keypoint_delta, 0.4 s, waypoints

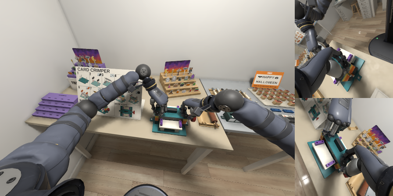R 200 412 318, -1 100 0, -41 0 91, 15, tips 9 32 123, 24 59 124, 6 65 125, -10 42 56, -22 42 51. L 55 410 345, 1 100 0, -79 0 61, 14, tips 19 -32 124, 24 -64 125, 5 -57 124, -10 -42 56, -22 -42 51. Base. Camera 522, 0 67 74, 100 0 0

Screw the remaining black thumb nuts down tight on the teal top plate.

R503499504494500511508501486t513526490i497491497m500487495r500501500l500500500 L500501497509500492486500508t495479492i498513496m501505498r500500500l500500500 B500500500
